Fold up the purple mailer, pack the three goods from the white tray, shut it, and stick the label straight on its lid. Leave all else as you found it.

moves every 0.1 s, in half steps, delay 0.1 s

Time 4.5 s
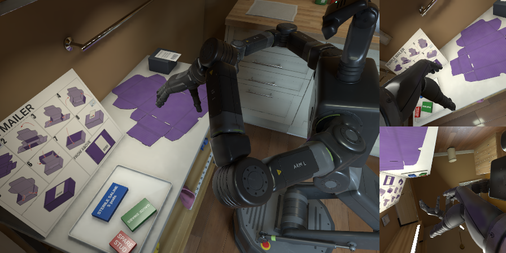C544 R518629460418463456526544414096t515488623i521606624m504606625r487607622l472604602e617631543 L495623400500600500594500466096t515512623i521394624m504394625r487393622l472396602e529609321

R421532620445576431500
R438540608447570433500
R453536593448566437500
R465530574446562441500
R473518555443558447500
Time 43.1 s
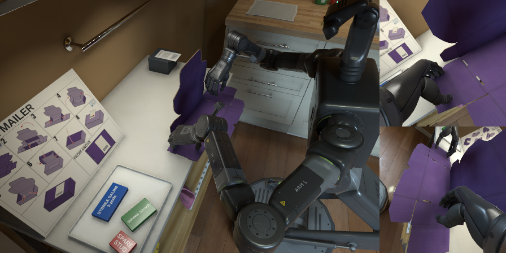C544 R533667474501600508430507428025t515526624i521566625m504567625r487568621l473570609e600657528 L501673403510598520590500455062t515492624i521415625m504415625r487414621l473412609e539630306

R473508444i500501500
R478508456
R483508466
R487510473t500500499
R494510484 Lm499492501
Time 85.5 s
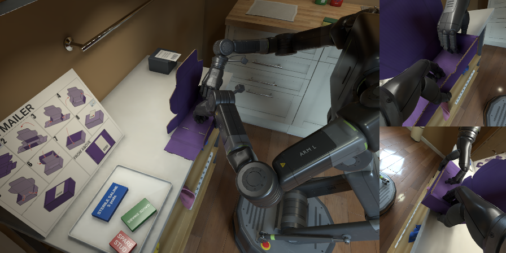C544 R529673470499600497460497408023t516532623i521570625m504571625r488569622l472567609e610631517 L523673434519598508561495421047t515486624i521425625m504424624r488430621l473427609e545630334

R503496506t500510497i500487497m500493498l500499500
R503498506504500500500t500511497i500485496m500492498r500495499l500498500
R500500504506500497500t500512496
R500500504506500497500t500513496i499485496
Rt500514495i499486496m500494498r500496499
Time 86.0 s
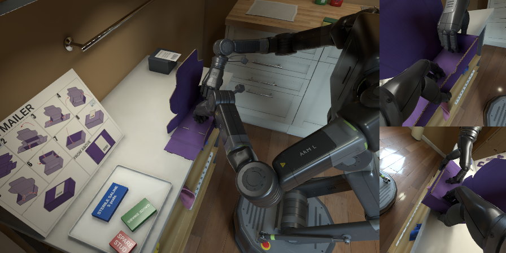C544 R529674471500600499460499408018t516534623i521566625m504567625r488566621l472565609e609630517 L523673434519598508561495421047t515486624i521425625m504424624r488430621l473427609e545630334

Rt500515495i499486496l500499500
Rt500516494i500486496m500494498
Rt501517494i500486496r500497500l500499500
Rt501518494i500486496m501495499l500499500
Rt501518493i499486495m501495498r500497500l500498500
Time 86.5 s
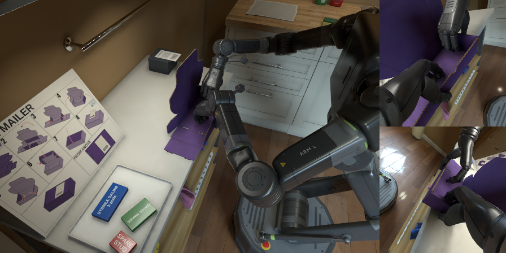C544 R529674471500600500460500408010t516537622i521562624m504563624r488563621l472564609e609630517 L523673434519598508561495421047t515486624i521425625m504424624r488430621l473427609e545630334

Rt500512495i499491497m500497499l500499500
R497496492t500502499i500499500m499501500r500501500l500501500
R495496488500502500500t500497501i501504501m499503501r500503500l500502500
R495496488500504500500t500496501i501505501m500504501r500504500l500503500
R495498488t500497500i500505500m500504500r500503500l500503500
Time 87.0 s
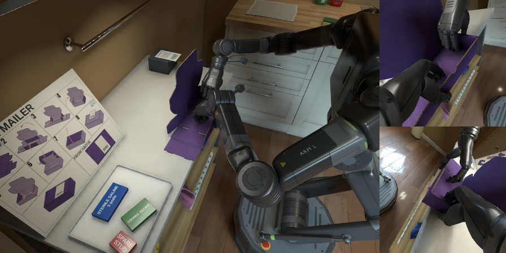C544 R529674471500600500459500409013t516535623i521562624m504563624r488564620l472565609e609630517 L523673434519598508561495421047t515486624i521425625m504424624r488430621l473427609e545630334

R497498488500502502500t500498499i500504500m500504500r500503500l500503500
R497500488500502500500i500502500m500502500r500503500
R497500492500502500500r500502500l500502500
Rt500504499l500501500
Rt500505499
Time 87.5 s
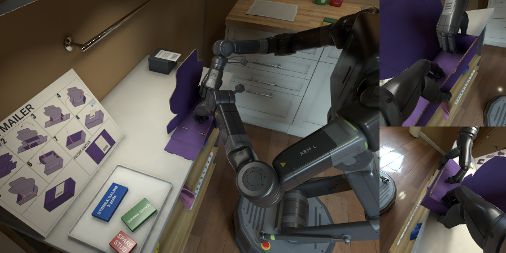C544 R528674469500600500457500410022t516529623i521566625m504567624r488567621l472568609e608630516 L523673434519598508561495421047t515486624i521425625m504424624r488430621l473427609e545630334

Rt500506499
Rt499502500i500502501m500503502r500502501l500499500
R500498498t499497501i500498501m500498502r500497501l500495500
R500498500t499496501
R502500502498498500500i500495500m500495500r500495500l500495500
R503500506498496502500i500495500m500494500r500495500l500495500
R505498506498496502500i500495500m500494500r500495500l500495500
R505496508496496502500i500494500m500494500r500495500l500495500
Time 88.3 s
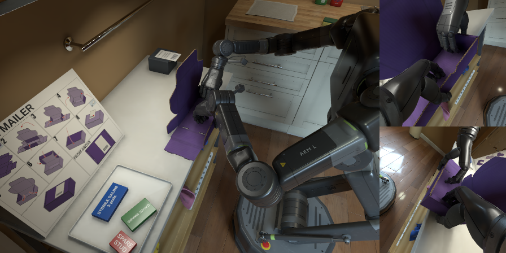C544 R528674470499600499459499409022t515525624i521562626m504562626r488562622l472561609e609630517 L523673434519598508561495421047t515486624i521425625m504424624r488430621l473427609e545630334

R505496506i500494500m500494500r500495500l500495500
R502496504i500494500m500494500r500495500l500495500
R502496502498500500500t500501500i500497499m500499499r500495500l500496500
Rt501518496i499491496m501496497r500494500l501498500
R502498502502500500500t503534488i498483492m501492495r501494498l501497499
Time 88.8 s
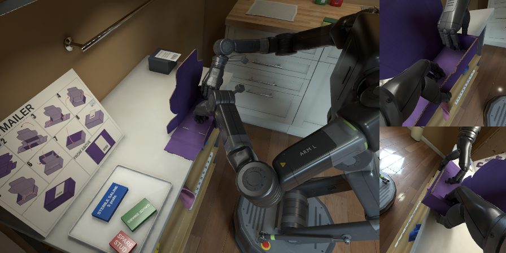C544 R529673471499600497460497408015t515526624i522555626m504556626r487555622l472555610e610631517 L523673434519598508561495421047t515486624i521425625m504424624r488430621l473427609e545630334

R500500502506500497500t505540480i498478488m501489494r501493497l501497499
R500500502506500497500t505533483i499479489r501492496l501497499
R500500502t505534482i499476489m500487495r501493497
Rl501497499
hold
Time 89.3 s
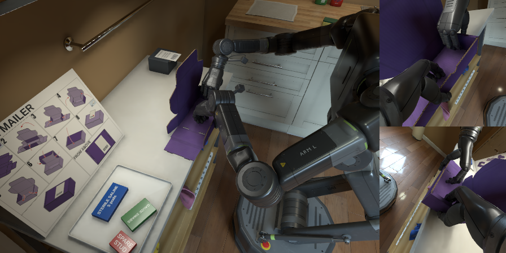C544 R529673471500600499461499408003t516535622i521553625m503554625r487554622l472554609e609630517 L523673434519598508561495421047t515486624i521425625m504424624r488430621l473427609e545630334

Rt505535481i498477488
L506510495t500495500i500502500m500501501
R500502504502502500500 L508496495t501480497i500510498m500505500
L509476493t502465491i500517496m500509499e491484495
L510448495t504459485i499520495m500512498
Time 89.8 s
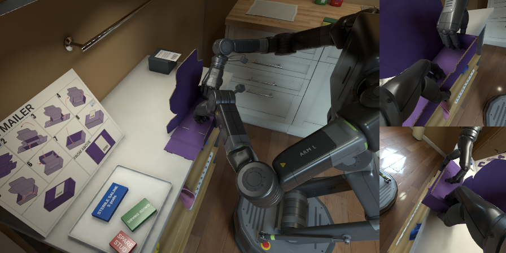C544 R529673471500600500461500408003t516535623i521553625m502552625r488552621l472552609e609630517 L524672433520598507561493421022t516468622i521434623m504428624r488429621l473427609e545630333

L508422495500502498500t503469486i499519495m500514498r500502500l500502500
Ri498476487r500498499 L508414495t501486494r500509500l500509500
L512420497498502504500t499496500i500513497m500506500r500510500l500510500
Rt502537480r500500501 L527438509496496522500t498503503i500513497m500502501r500510500l500510500
L545456526496490539500t496509504i501510498m500500501
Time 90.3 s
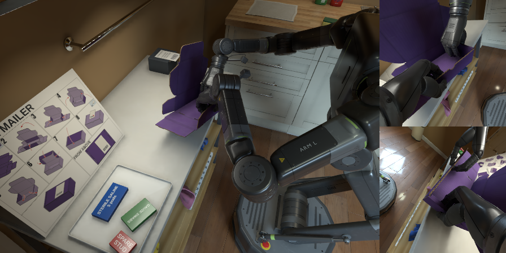C544 R529673470499600499461498408004t517533623i521552625m503551624r488550621l473551608e609630517 L527656433516599506561495421000t518455619i520438624m504442623r488439621l472437609e541623334

Ri498478489m502491495 L561474544499480548500m500500502
Ri498480490r500498499 L563486554503470548500t498503501i501504500r500504500l500504500
R502502500 L560496557510458541500t500502501i500500501m500500501
Ri498477488m502490494r500496498 L551502553517448534500t500510503i500490502m500494501r500492500l500493500
L549506550523442528500t500513502i500487501m500490500l501491500e537552613
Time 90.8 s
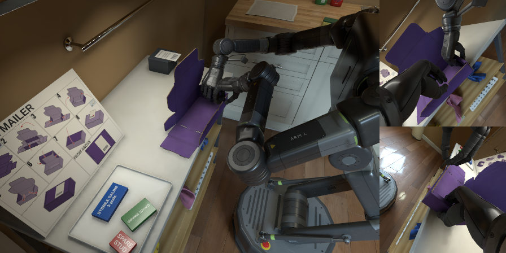C544 R529673471500600499461499408003t516535623i521553625m504552625r487552622l473551608e609630517 L538653445479597508578522441009t515465623i521442625m504440625r487442621l472441610e543632354

L540504538520454520500t500510501m500492500r500490500l501492500
L522502520511474511500r500494500l500493500
L507500505
hold
hold
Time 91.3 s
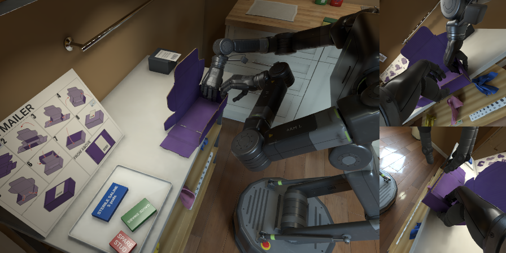C544 R529673471500600500460500408003t516534623i521553625m506552625r487551622l473551608e609630517 L543654451468594511586534461028t515474624i521431625m504432625r487431621l472429610e547637366

R502498498 L502498498500500500500
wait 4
L504498502502496502500
R502500498 L509500507504492504500
L518504520507486507500
L523508532509482507500
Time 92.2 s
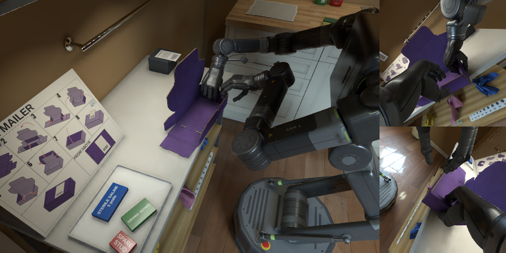C544 R529673471500600500460500408003t516534623i521553625m506552625r487551622l473551608e609630517 L544654452466594511587535465028t515475624i521431625m504432625r487431621l472429610e549638369

L516510541
L504512540502494502500
L488514539
L479514536e500492522
L482508524
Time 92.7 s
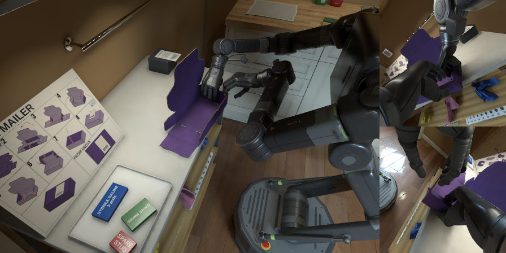C544 R529673471500600500460500408003t516535623i521553625m506552625r487551622l473551608e609630517 L544657461463592511588539473028t515475624i521431625m504432625r487431621l472429610e553639379

L491502509
hold
hold
hold
hold
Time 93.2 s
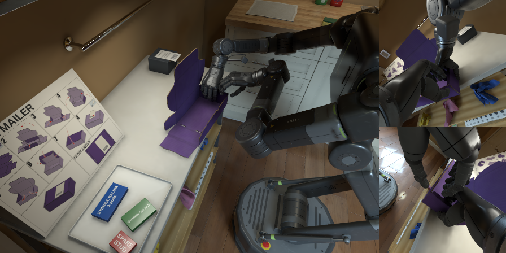C544 R529673471500600500460500408003t516534623i521553625m506552625r487551622l473551608e609630517 L542658464463592511588539472028t515475624i521431625m504432625r487431621l472429610e552638379

hold
L504496496
L506496495
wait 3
Rt502536480i498476487r501497499 L502498498500506500500
L504498496500512500500
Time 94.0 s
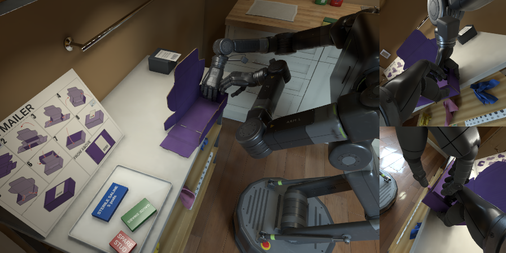C544 R529673471500600500460500408003t516535623i521553625m506552625r487551622l473551608e609630517 L543658463463592511588539472028t515475624i521431625m504432625r487431621l472429610e553639379

L503498494500512500500
L502500496500510500500
L502504498
L502506498
L502510498
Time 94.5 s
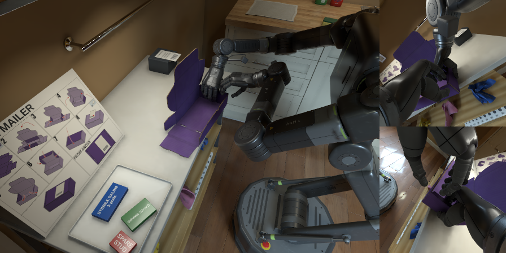C544 R529673471500600500460500408003t516535623i520553625m506552625r487551622l473551608e609630517 L543659463464592514586539465028t515475624i521431625m504432625r487431621l472429610e551639376

L500512498
L500514498
L502514496
L502518496500500500500
L500524496
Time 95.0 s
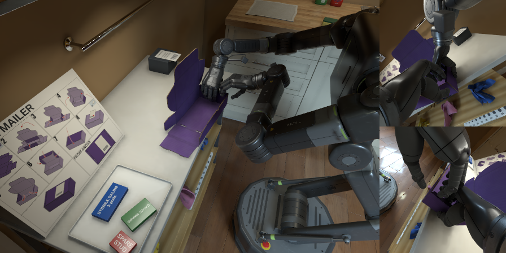C544 R529673471500600500460500408003t516535623i520553625m506552625r487551622l473551608e609630517 L543660463463592515585539466028t515475624i521431625m504432625r487431621l472429610e552639375

Li500502501
L498522496
Li500503501
Li501504500
Li501504500
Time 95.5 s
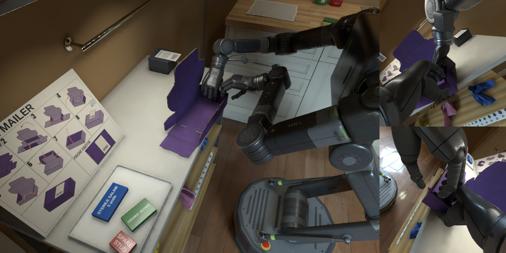C544 R529673471500600500460500408003t516535622i520553625m506552625r487552622l473551608e609630517 L544661463462591516584542467029t515475624i521430625m504432625r487431621l472429610e552640375

R500502498t501530486i499479489m499491495r500498500l501500500 Li501505500
R500506498t500523491i499483492m499493496r500499500
Rt499519493i499485493m499494497l500501500
R500508498t499516494i499488494m499496498 Li501505500
Rt499514495i499489495 Li501506500
Rt499513496m500498499
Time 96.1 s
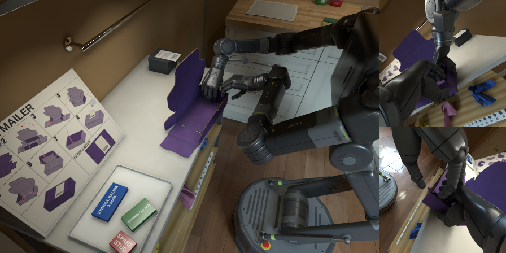C544 R529673471499600500460500408004t515533623i521553625m503552625r487552622l473552608e609630517 L544661463461591516584542467029t515475624i521430626m504432625r487431621l472429610e552640375

Rt499511497i500490496r500500501l500501501 Li500507499
Rt499511497i499491497
Rt499510497i499492497
Rm500499499r501495497l500499500 Li500507499
Rm500499500
Rt499507498i500494498r500497499 Lt500503500i500504499m500496500r500497500l500497500
Rt500503499i500498499r500500501l500501500 Lt500509500i500497499m500491500r500491500l500491500
